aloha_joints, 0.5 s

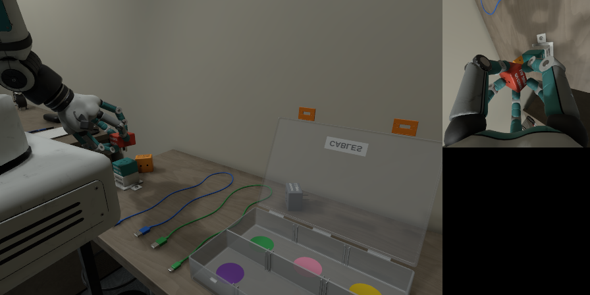R joints -56 23 133 -83 38 30, 433 281 897, 65 -13 -75, -10 96 -26, 45, tips 0 -32 146, 28 -9 144, 17 23 145, -18 25 145, -27 -9 145. Torso joints 663. Base. Camera 14 -338 1120, 77 54 -35, 56 -83 -4
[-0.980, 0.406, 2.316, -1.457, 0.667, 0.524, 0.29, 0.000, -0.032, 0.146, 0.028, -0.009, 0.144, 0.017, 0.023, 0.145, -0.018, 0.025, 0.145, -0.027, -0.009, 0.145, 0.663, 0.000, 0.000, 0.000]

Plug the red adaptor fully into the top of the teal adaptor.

[-0.999, 0.494, 2.327, -1.693, 0.706, 0.806, 0.19, 0.000, -0.026, 0.143, 0.025, -0.011, 0.143, 0.014, 0.022, 0.144, -0.015, 0.017, 0.142, -0.023, -0.007, 0.143, 0.663, 0.000, 0.000, 0.000]
